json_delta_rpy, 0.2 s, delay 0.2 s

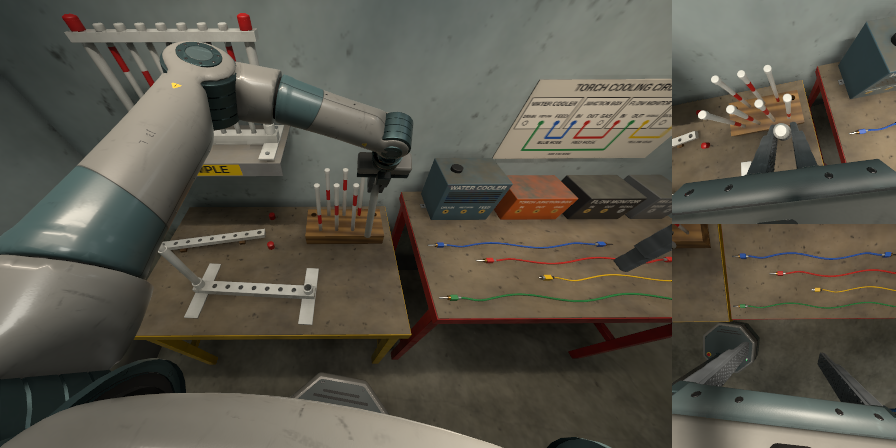R 411 -537 481, 0 0 -100, 0 -100 0, 128. L 682 -31 369, 44 4 -90, 10 -99 0, 24. Base. Camera 133 8 829, 64 10 -76, 15 -99 0

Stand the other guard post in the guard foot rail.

{"left": {"position": {"x": -36.0, "y": 33.5, "z": 2.0}, "rotation": {"roll": 0.4, "pitch": -0.2, "yaw": 6.1}, "grip": 0.00}}
